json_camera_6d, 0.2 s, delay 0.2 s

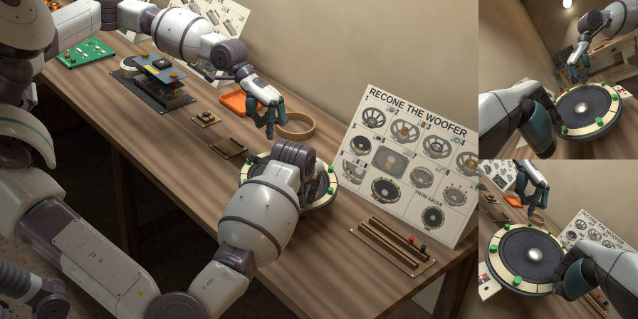R 162 99 1585, 2 76 65, 53 -56 64, 2, tips 21 48 153, 34 68 154, 9 72 154. L 87 -73 1766, 17 92 35, -78 -9 62, 0, tips 29 -54 100, 26 -59 153, 8 -55 93. Base. Camera 1172, 3 -80 -60
{"right": {"position": [0.162, 0.099, 1.585], "rotation": [-0.851, -0.327, 0.412, 0.525, -0.559, 0.641], "gripper": 0.002, "thumb": [0.021, 0.048, 0.153], "index": [0.034, 0.068, 0.154], "middle": [0.009, 0.072, 0.154]}, "left": {"position": [0.087, -0.073, 1.766], "rotation": [-0.600, 0.379, -0.704, -0.781, -0.088, 0.618], "gripper": 0.000, "thumb": [0.029, -0.054, 0.100], "index": [0.026, -0.059, 0.153], "middle": [0.008, -0.055, 0.093]}, "base": [0.000, 0.000, 0.000]}

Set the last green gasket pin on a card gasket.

{"right": {"position": [0.162, 0.109, 1.592], "rotation": [-0.851, -0.327, 0.411, 0.525, -0.558, 0.642], "gripper": 0.000, "thumb": [0.020, 0.055, 0.151], "index": [0.033, 0.066, 0.154], "middle": [0.009, 0.067, 0.152]}, "left": {"position": [0.087, -0.073, 1.767], "rotation": [-0.600, 0.379, -0.705, -0.781, -0.088, 0.618], "gripper": 0.000, "thumb": [0.030, -0.055, 0.100], "index": [0.026, -0.060, 0.153], "middle": [0.008, -0.054, 0.093]}, "base": [0.000, 0.000, 0.000]}
